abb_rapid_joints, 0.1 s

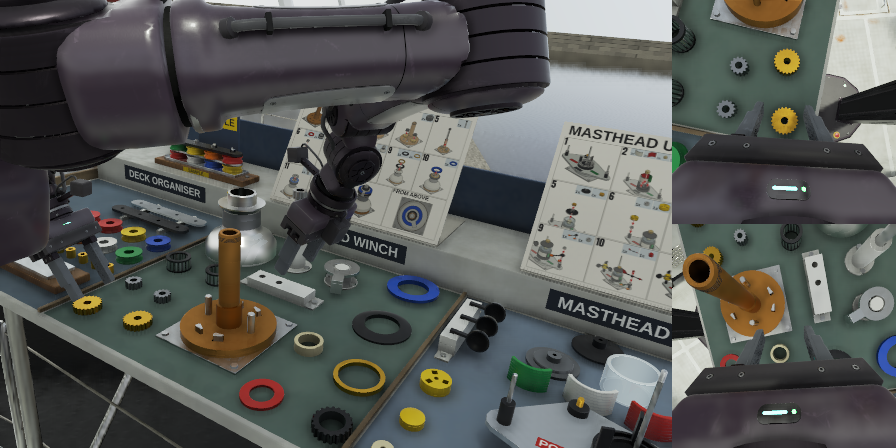R joints 104 51 -119 103 -49 17 -118, 497 -152 135, 5 42 -91, 99 -13 0, 57. L joints 86 73 -123 124 -33 1 -132, 348 158 48, 8 -55 -83, -99 -13 0, 57. Torso joints 807. Base. Camera -148 -561 501, 82 44 -37, 50 -86 8
T_ROB_R: MoveAbsJ [104.0,51.2,-118.8,103.2,-48.8,17.1,-118.0], vmax, fine, tool0;
T_ROB_R: g_MoveTo 56.6;
T_ROB_L: MoveAbsJ [86.1,73.3,-122.5,123.8,-32.8,1.3,-131.6], vmax, fine, tool0;
T_ROB_L: g_MoveTo 57.5;
Set_torso [806.8];
Set_base [0.0,0.0,0.0];

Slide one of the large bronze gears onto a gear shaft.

T_ROB_R: MoveAbsJ [103.1,51.4,-117.6,102.9,-49.5,16.8,-118.4], vmax, fine, tool0;
T_ROB_L: MoveAbsJ [85.9,75.1,-123.0,123.6,-33.0,2.1,-133.5], vmax, fine, tool0;
Set_base [-0.1,0.0,0.0];
